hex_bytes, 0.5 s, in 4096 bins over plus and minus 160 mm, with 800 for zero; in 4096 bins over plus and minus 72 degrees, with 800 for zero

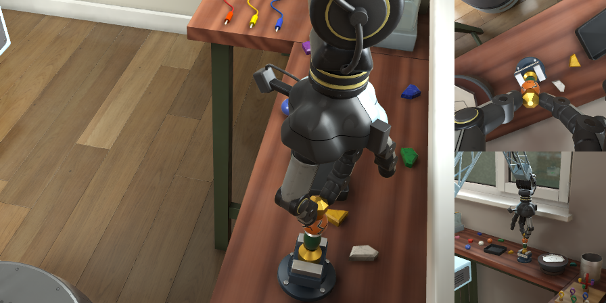R 113 529 489, 0 100 0, 69 0 73, 19, tips 0 -22 175, 30 106 171, 0 20 178, -30 106 171. Camera 688, 0 68 74, 100 0 0

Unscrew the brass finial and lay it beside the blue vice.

7FB7F78067FF7FB30BF8A8008008008007C18248008008008007C4823
